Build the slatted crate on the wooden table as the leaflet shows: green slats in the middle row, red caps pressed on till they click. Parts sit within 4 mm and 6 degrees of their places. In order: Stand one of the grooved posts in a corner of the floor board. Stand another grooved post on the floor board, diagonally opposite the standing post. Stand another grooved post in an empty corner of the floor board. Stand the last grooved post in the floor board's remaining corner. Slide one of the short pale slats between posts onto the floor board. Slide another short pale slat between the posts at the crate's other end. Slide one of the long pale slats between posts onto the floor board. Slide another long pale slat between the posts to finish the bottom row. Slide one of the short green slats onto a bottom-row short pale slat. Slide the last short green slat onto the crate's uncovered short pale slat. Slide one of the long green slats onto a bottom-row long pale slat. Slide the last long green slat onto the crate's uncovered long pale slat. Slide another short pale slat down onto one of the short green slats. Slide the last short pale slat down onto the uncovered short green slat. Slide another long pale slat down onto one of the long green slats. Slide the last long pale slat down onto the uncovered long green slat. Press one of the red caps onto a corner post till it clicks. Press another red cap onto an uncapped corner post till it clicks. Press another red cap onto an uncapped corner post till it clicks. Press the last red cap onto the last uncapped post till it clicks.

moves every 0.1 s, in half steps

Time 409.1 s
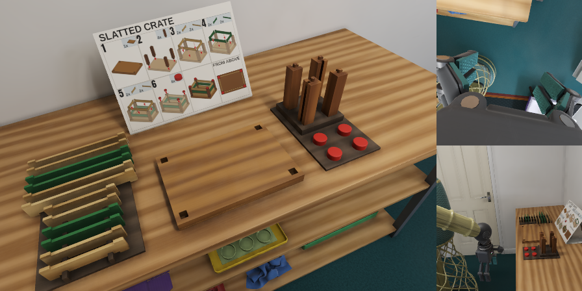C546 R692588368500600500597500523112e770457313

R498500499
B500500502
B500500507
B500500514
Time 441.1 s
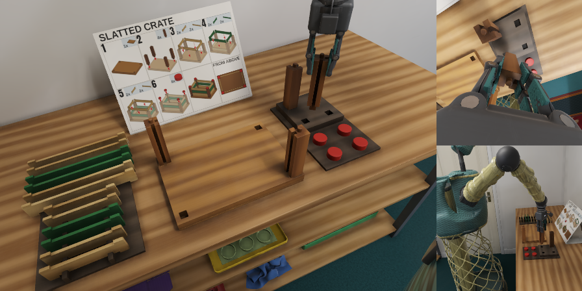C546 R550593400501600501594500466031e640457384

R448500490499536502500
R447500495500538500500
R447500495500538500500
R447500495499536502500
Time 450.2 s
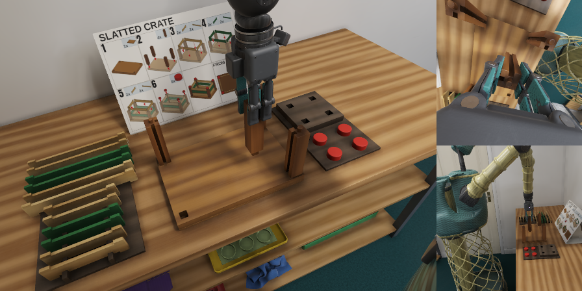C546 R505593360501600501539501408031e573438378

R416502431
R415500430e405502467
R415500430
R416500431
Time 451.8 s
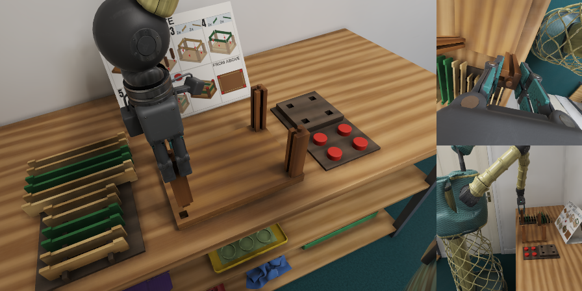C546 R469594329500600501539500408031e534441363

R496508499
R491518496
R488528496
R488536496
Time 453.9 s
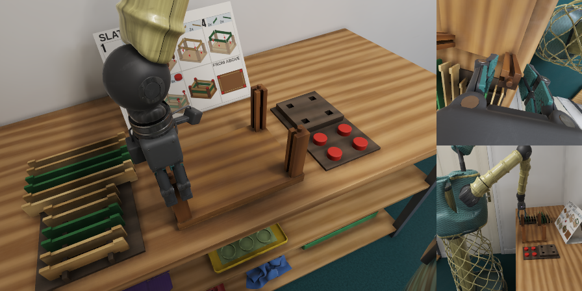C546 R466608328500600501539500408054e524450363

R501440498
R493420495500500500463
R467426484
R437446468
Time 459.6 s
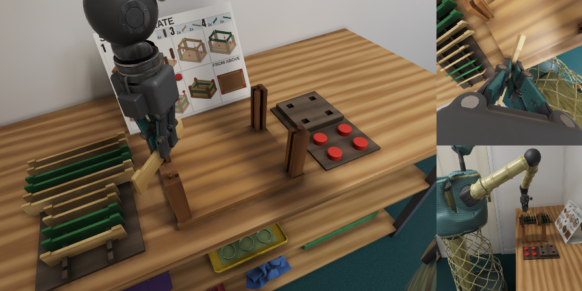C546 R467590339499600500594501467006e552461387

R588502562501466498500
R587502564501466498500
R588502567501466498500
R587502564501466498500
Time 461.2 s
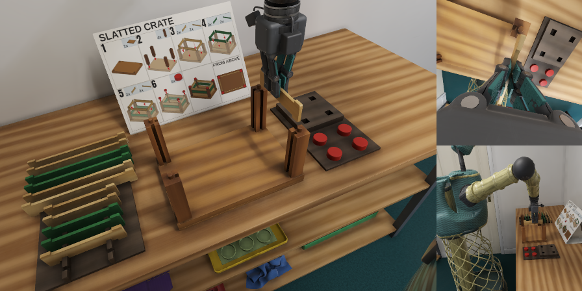C546 R521591379500600500592500539006e622470396

hold
R499508502
R499516502
R500522500
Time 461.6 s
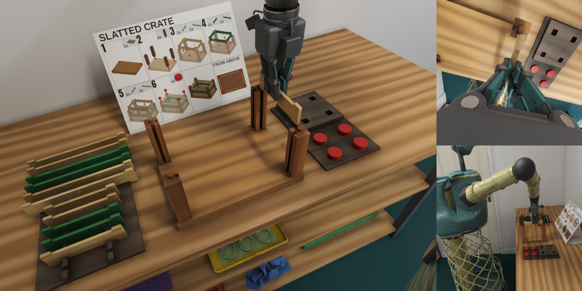C546 R521593379500600500592500538006e621471397

R498522499
R498518499
R500514500
R500508500
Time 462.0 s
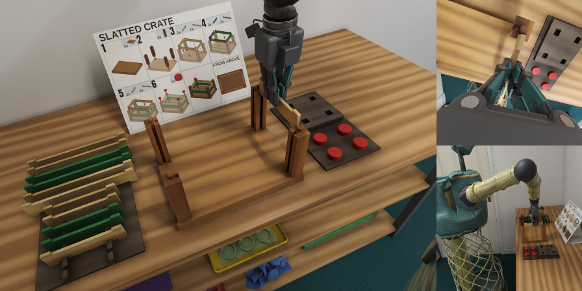C546 R521597379500600500592500539006e619473398

hold
hold
R501512498
R500528497
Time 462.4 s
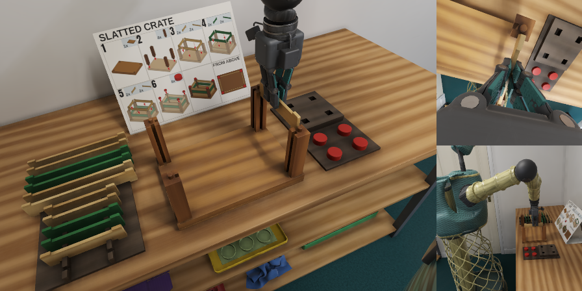C546 R521599379500600500592500539006e619473398

R498552499
R499572502
R499582502
R498584499
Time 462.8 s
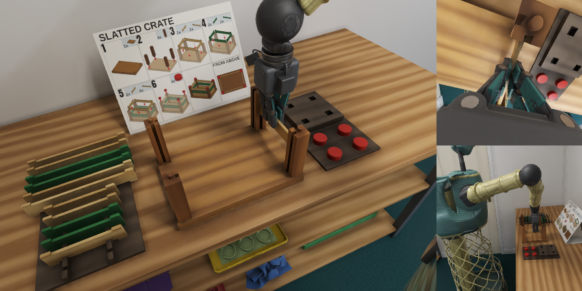C546 R521615379500600500592500539006e612480402

R500574497
R500560497
R500542500
R500526500e494522505
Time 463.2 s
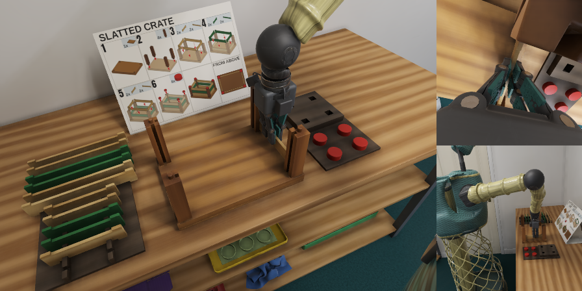C546 R521628379500600500592500539006e605488404

R500512500
R501502498500502500510
hold
hold
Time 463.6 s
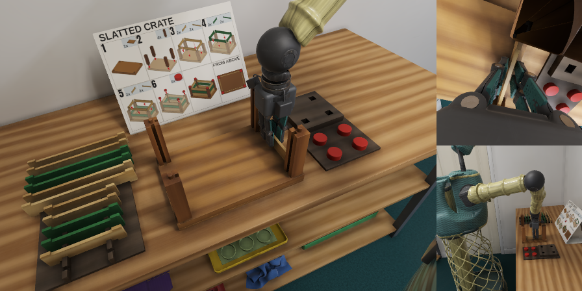C546 R521629379500600500593500538016e606489405

R498500499
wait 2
R500486500
R500470500
R500444497
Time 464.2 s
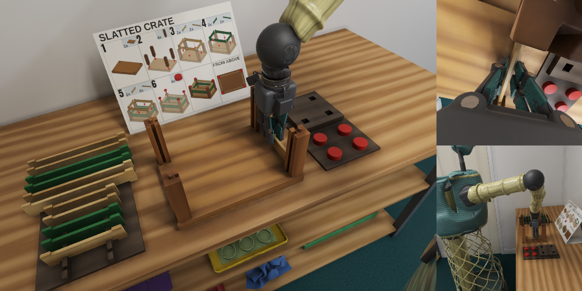C546 R521626379500600500593500538016e607487404

R500422497
R500404497
R500396500e548450477
R498394499
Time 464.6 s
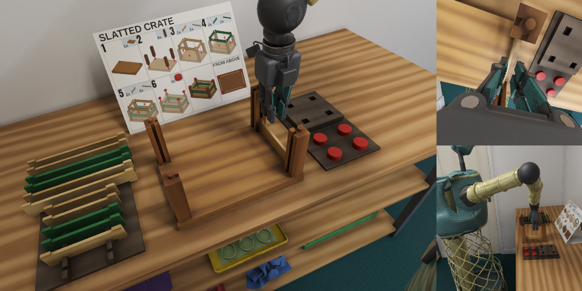C546 R521605379500600501593500538016e616476400

R490402493500502500500
R460428474500516500500
R430460453498528499500
R410484444500532497500
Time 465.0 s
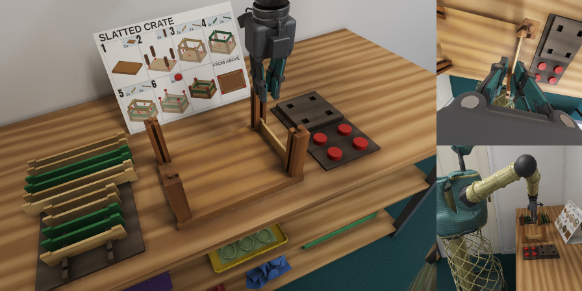C546 R513590373499600501596501527016e611467397

R407496441498534499500
R411500442499534502500
R413500443499534502500
R411500442500534500500
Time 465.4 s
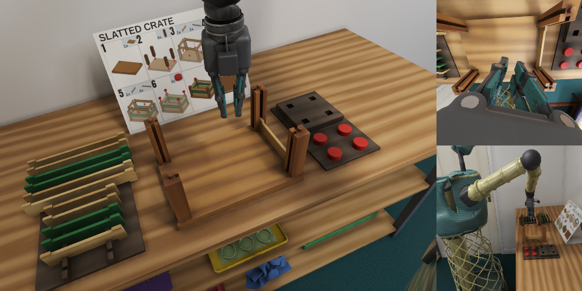C546 R493589361500600501600500501016e585462395

R410502441500534500500
R410502441499534502500
R411500442499534502500
R412500445500534503500
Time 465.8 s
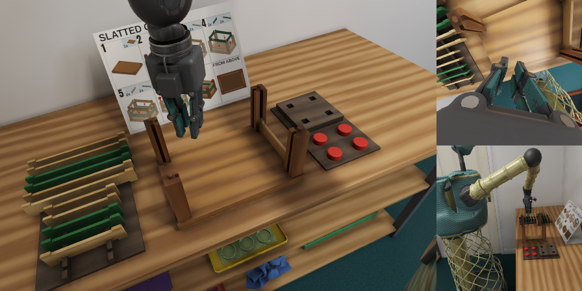C546 R473589348501600501597499475016e560461389

R410500444500534503500
R410500441499534502500
R410500441499534502500
R413502443499534502500
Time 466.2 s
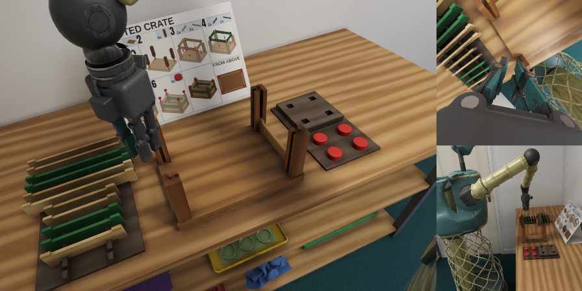C546 R453590335501600501587500451016e539461380

R413504443500534503500
R413514446502534501500
R418530449500534500500
R432558457499534502500
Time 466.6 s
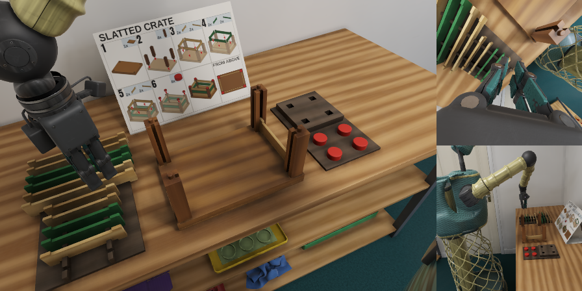C546 R434593322501600501571500429016e519465369

R447580467500534503500
R458590473500534503500e431548459
R463590476500532503500e437550461
R469582481502528501500e449550469
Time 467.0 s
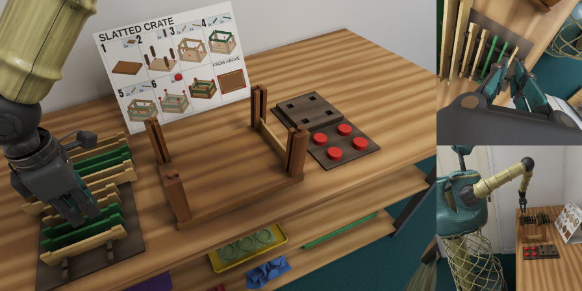C546 R423612316501600501550500414016e504477360

R476566485502522501500e460542474
R483544493500516503500e474528482
R491526496500510503500e485516490
R498512499e493506495
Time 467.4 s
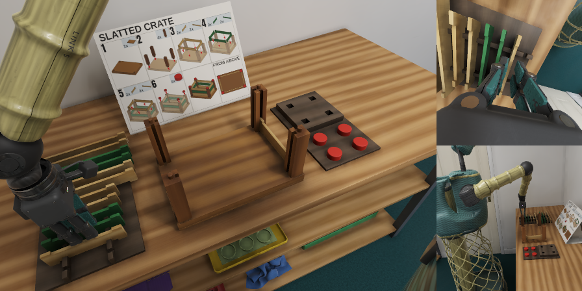C546 R419623313500600501539501408016e497484356

R500504500e498502499
hold
hold
hold
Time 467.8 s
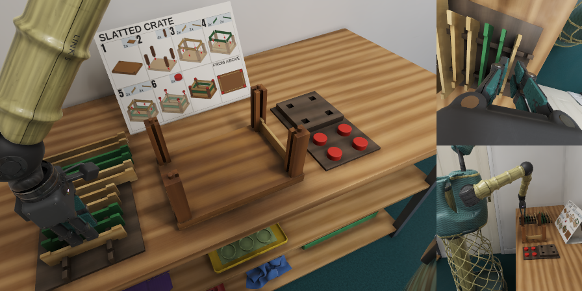C546 R419623313500600501538501408016e497484356

R500510500
R500522500
R500534500
R500540500
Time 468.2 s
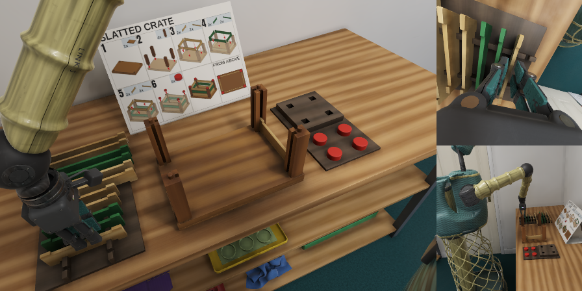C546 R419629313500600501538501408016e496487356

R501534498
R501522498
R502510501500500500500
R502502501
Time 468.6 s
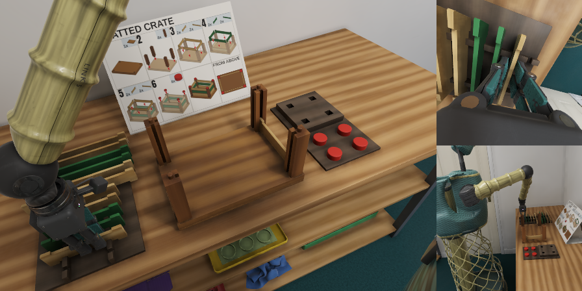C546 R419633313500600501539501408016e494491355

Re498496496
R500498500500500500484
hold
hold
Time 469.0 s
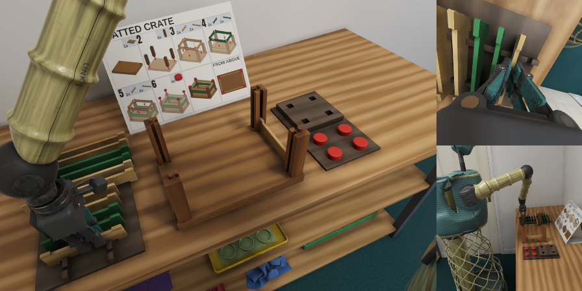C546 R419633313500600501539501408007e494491355

hold
hold
hold
R500486500
R500470500
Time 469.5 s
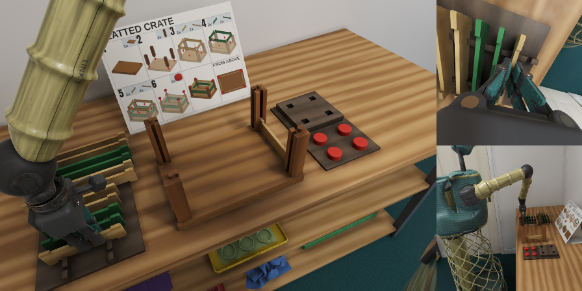C546 R419631313500600501539501408006e495490355

R500442500
R501422498500498500500
R501420498500484500500
R502432501498470499500e525464513
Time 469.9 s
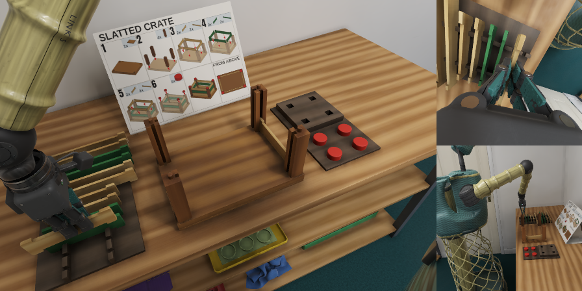C546 R419615313499600501546501411006e499480357

R502438504498464499500e526472516
R505440506501462498500
R507440510500462500500
R514444512498462499500
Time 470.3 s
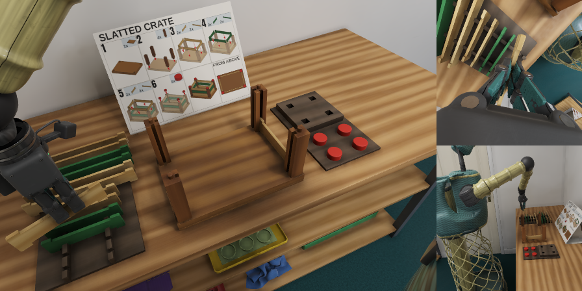C546 R421602315499600501570501428006e506474361

R519448521500464497500
R525452527500464500500
R531460532500462500500
R535468537500462500500
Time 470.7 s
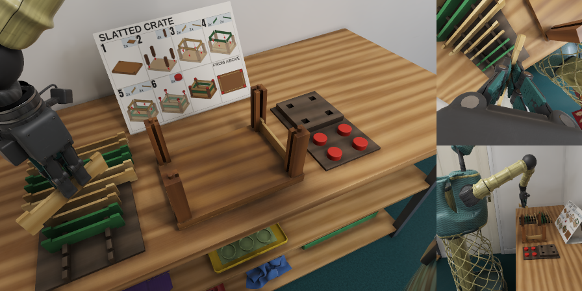C546 R427592321499600501587501451006e516470369

R539480542501464498500
R540490543501464498500e546496535
R540498543498464499500e546502535
R542500544498462499500
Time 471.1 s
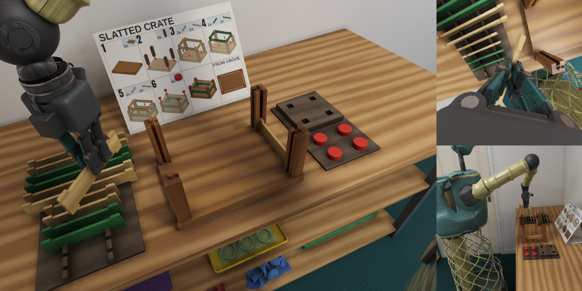C546 R436590331500600500598500478006e526470377

R542502544501462498500
R542502544501464498500
R542504544500464500500
R542502544500464500500
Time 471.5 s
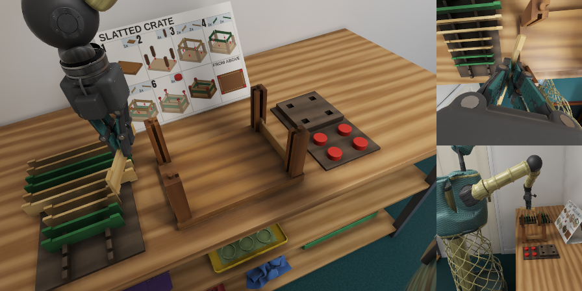C546 R445590341500600500600500507006e538472385

R542502544501464498500
R540502543501464498500
R535502537500468500500
R528500530500474500500
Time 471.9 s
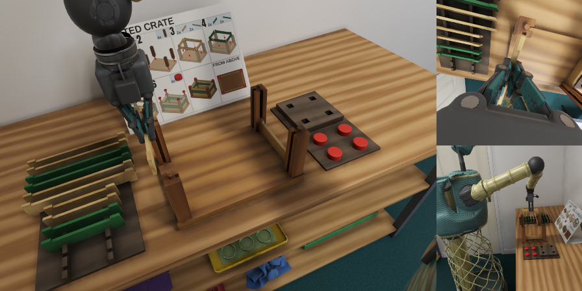C546 R454591350500600500595500532006e549474391

R519500521500482500500
R511500513501490498500
R504500505501496498500
hold
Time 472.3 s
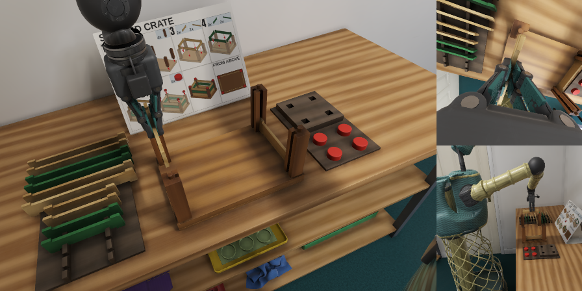C546 R456591352500600500592500538006e553475393

hold
hold
hold
R500508497
R500516497
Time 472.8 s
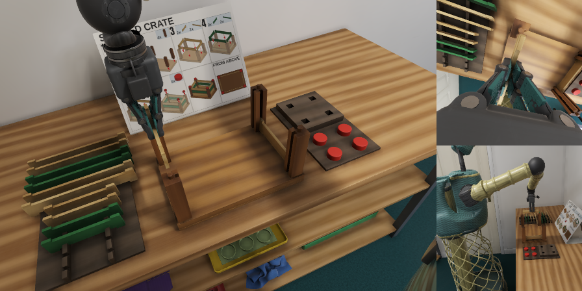C546 R456592352500600501592499538006e553475393

R500522497
R500522500
R500520500
R500516500
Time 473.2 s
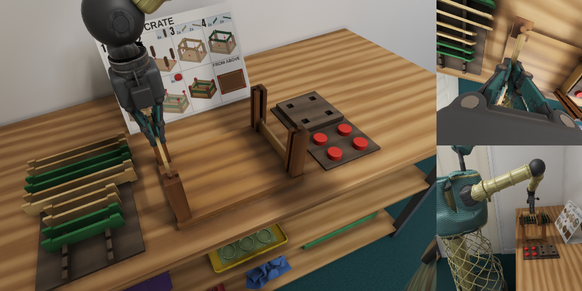C546 R456597352500600500592499538006e551478393

hold
R500502500
hold
hold
R500512500
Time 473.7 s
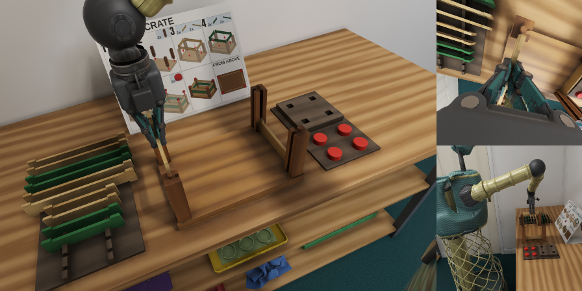C546 R456598352500600501592500538006e551478394

R500528500
R500552500
R498572499
R498582499
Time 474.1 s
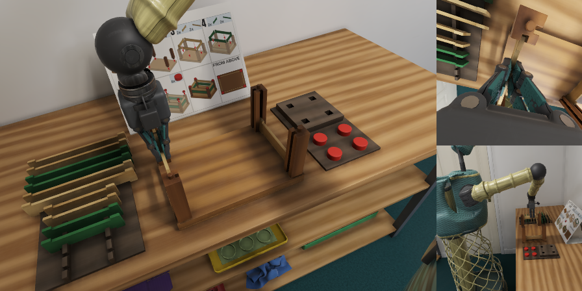C546 R456611352501600500592499538006e547485394

R501584498
R501574498
R500562500
R501544498
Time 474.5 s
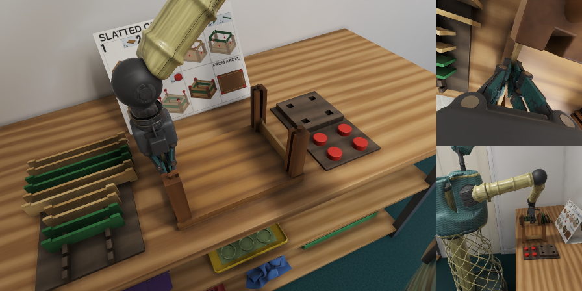C546 R456627352501600500592499538006e542495394

R498526499
hold
R500502500500500500510
hold
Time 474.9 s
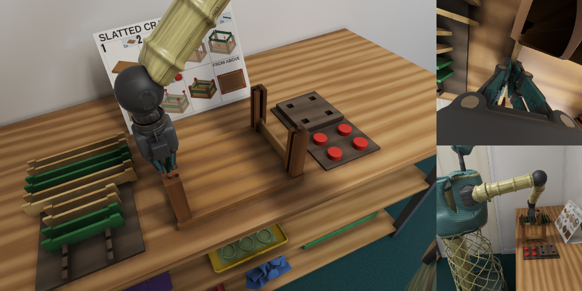C546 R456629352500600500592500538011e541497394

hold
hold
R501498498
hold
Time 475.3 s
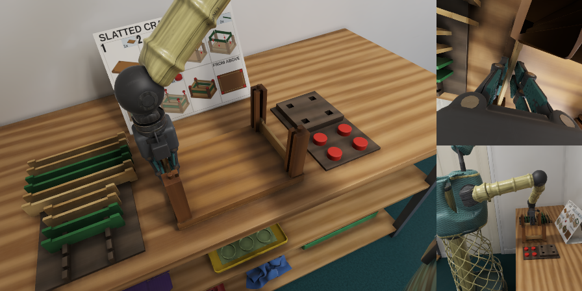C546 R456629352500600500592500538016e541497394

hold
hold
R500486500
R500470500
R500444500
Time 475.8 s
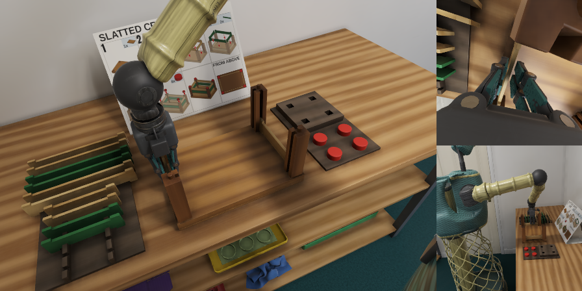C546 R456626352500600501592500538016e542495394

R500420497
R498402499
R501398498500500500500
R498396499500502500500
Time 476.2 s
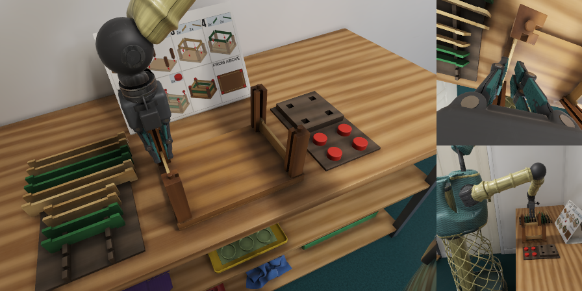C546 R456605352500600501592500538016e548482394

R494404498500506500500
R477432498500518500500
R460462498498532499500
R448484497498536499500
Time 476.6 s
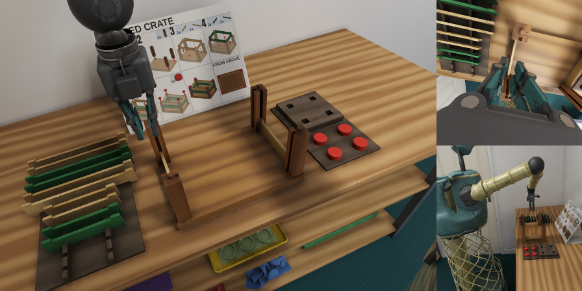C546 R451590352499600501597500525016e549474391

R443494497500536500500
R445498495500538500500
R445500495500538500500
R443502497500536500500
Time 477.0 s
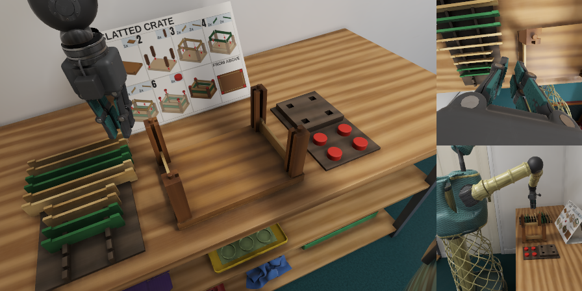C546 R439589351500600500600500497016e539474387

R443504497500536500500
R445506498502536501500
R448510497502536501500
R452520498500538503500e454510475
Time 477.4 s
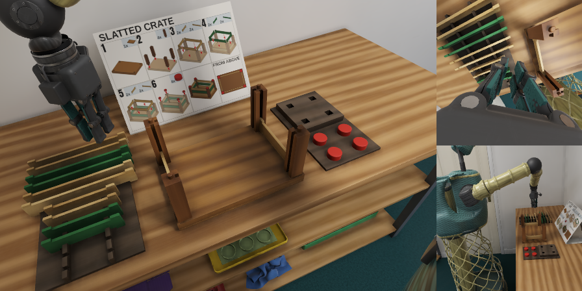C546 R426591351501600501595500469016e528476381

R458534497499538502500e456514476
R465542497500536500500e461522480
R472548498502536501500
R477550498502536501500
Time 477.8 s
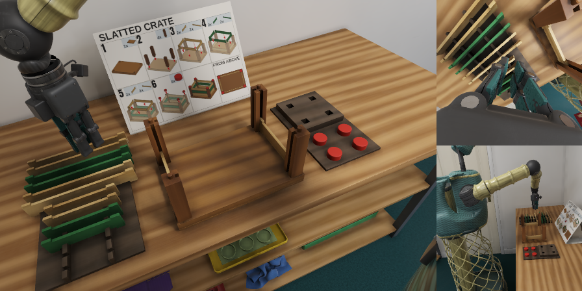C546 R418600350501600501582500443016e519481377

R480550498500536503500
R481552499500536503500
R481552499500536500500
R481550499500536500500
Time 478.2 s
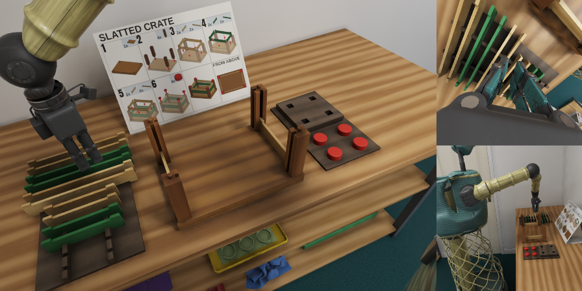C546 R414611350500600500563500422016e512488373

R481550499502536501500
R484542498502532501500
R487536498500524500500
R491524499500516500500
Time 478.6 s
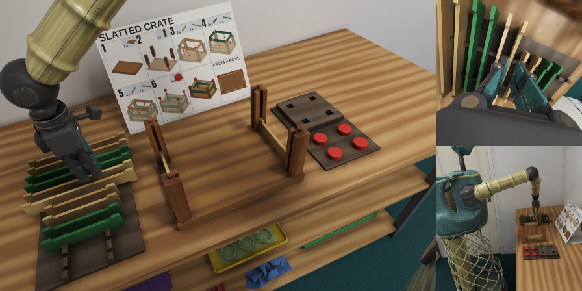C546 R410621350501600501543500410016e507494370

R494514501502510501500
hold
R501502498500502500500
hold
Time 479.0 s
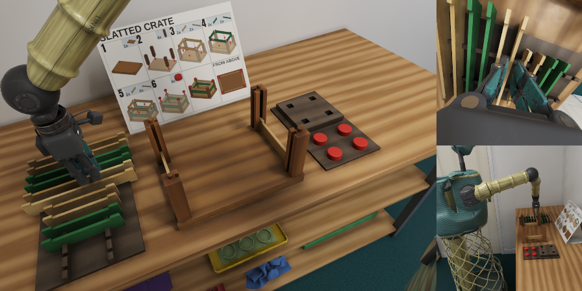C546 R410623350500600501538501408016e506495370

R500500500
hold
hold
R501508498
R501520498e493508495
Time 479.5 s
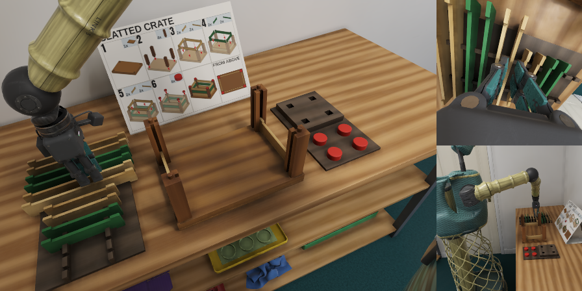C546 R410624349500600501538501408016e506496370

R500536500e490516493
R498542499e491526496
R500534500
R502522501
